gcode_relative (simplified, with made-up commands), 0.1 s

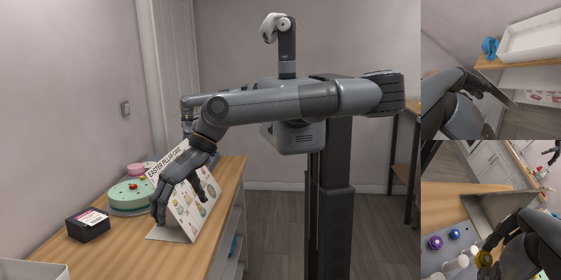R 409 -491 161, 18 8 -98, -8 99 7, 11, tips 16 26 124, 25 62 125, 6 45 63, -14 43 56. L 463 462 327, 0 0 -100, -91 -42 0, 96, tips 17 13 122, 29 -106 123, 6 -107 125, -18 -107 121. Base. Camera 443 1119 671, -9 -95 -29, -99 11 -8

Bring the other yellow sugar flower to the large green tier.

T1 G91 G1 X18.1 Y19.7 Z-1.5 A-0.1 B0.2 C-0.1 S0.0
